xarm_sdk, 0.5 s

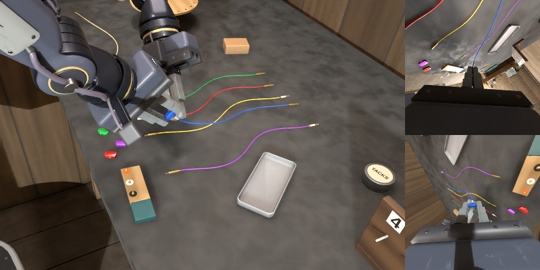R 503 -268 102, 70 8 -71, -71 20 -67, 19. L 531 -258 84, -24 -72 -65, 58 -64 50, 2. Camera 221 -683 497, 49 57 -66, 79 -61 6
right.set_servo_cartesian([502.6, -268.5, 101.9, -136.6, 11.4, -95.3])
right.set_gripper_position(150)
left.set_servo_cartesian([530.8, -257.8, 83.6, 142.0, 35.0, 17.7])
left.set_gripper_position(12)

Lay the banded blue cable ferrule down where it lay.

right.set_servo_cartesian([502.8, -268.0, 100.9, -135.8, -5.2, -78.3])
right.set_gripper_position(235)
left.set_servo_cartesian([530.8, -257.4, 83.4, 142.0, 35.1, 17.7])
left.set_gripper_position(0)
